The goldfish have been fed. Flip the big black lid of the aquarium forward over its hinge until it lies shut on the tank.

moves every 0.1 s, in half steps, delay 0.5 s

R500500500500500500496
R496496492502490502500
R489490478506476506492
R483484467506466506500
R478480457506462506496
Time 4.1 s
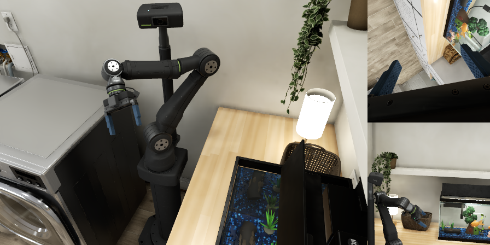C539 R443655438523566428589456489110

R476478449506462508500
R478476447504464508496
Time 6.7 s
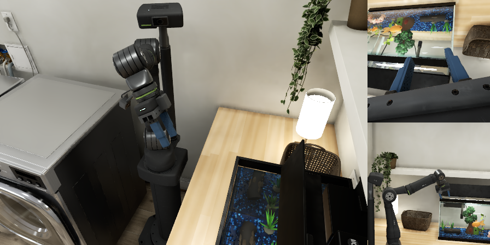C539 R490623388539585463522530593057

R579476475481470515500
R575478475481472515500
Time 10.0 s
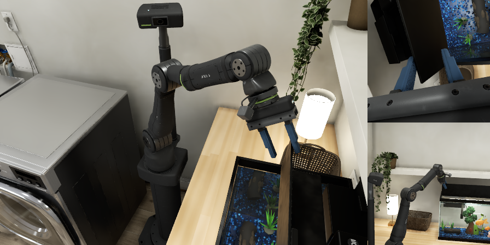C539 R557617366536580452420553527045

R476552507506496500500
R478544507504498500500
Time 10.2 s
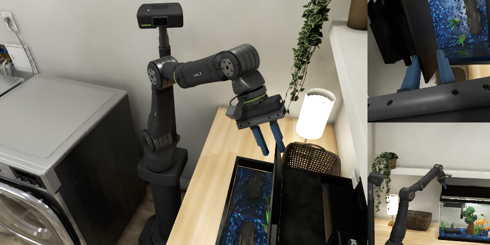C539 R551617368536581454419552528029

R484534507
R486524505
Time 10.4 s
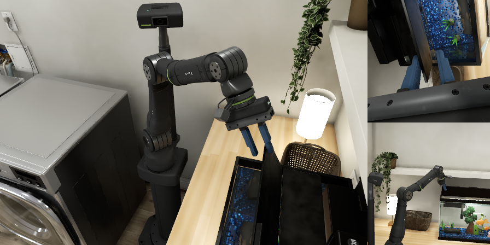C539 R545620370537581455419552527029

R488514504
R486506505
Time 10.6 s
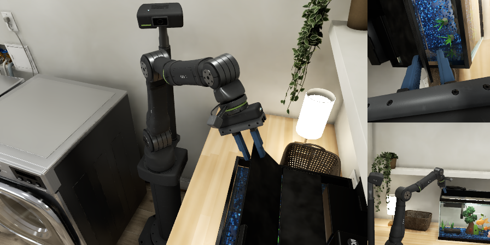C539 R542626371537583458418551528029

R484500507
R482500507
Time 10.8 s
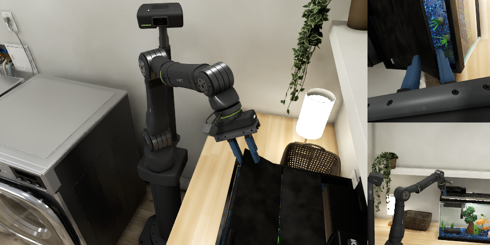C539 R539631372538583460418550528029

R486498505
hold
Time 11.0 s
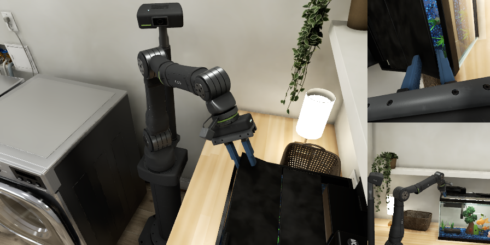C539 R538634372538583460418550528029

R500500500
hold
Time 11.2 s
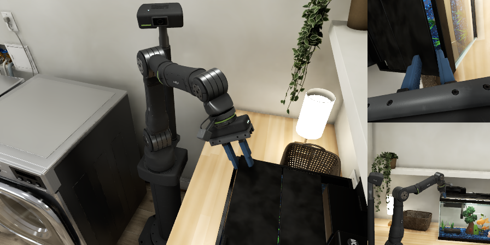C539 R536635373538583460418550528029

R498500500500500500521
R484492505
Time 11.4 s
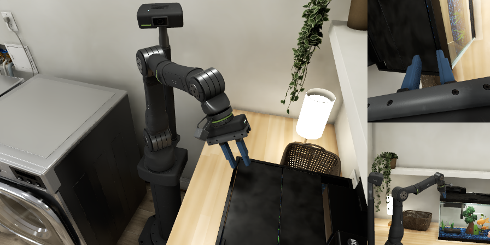C539 R534635374538584460418550528029

R468480511500500500540
R459464516502500500540
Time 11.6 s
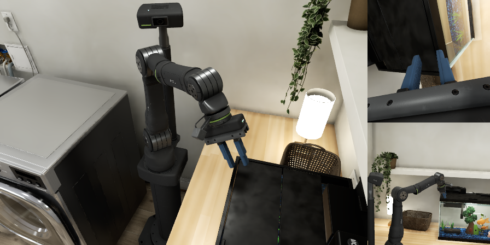C539 R534634374538584460418550528029

R453450516502500500540
R455444516500500500537
R462446513
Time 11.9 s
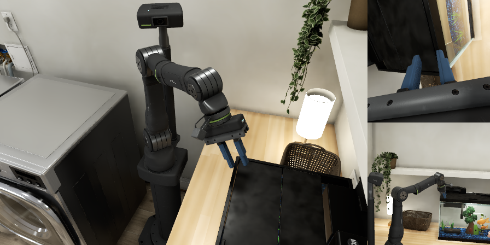C539 R533634374538584460418550528029

R472458509
R482472505
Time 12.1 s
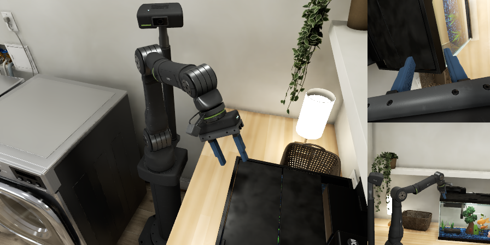C539 R529631375538584460418550528065

R492486502
hold
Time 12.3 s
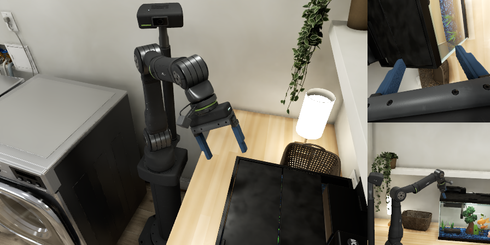C539 R524625377538584461418550528103

hold
hold
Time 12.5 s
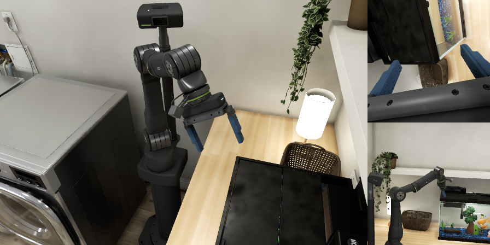C539 R520620378538584460418550528109

hold
hold
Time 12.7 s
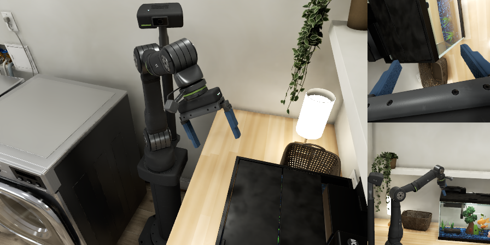C539 R518617379538584460418550528109

hold
hold
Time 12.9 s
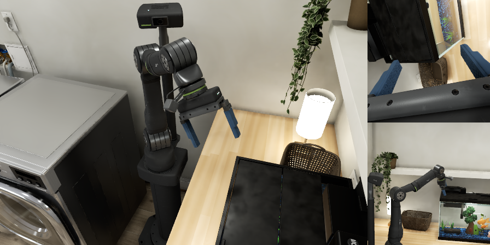C539 R518617379538584460418550528109

hold
hold
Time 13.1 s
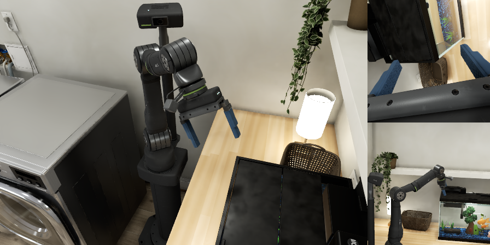C539 R518617379538584460418550528109

hold
hold
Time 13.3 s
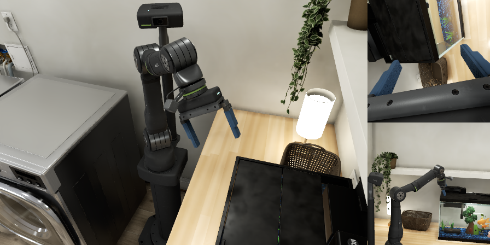C539 R518617379538584460418550528109

hold
hold
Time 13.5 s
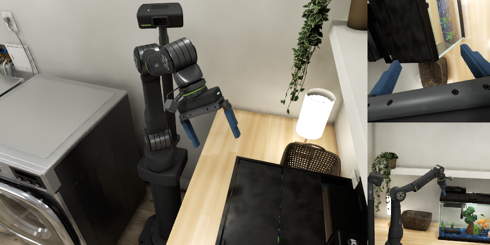C539 R518617379538584460418550528109

done
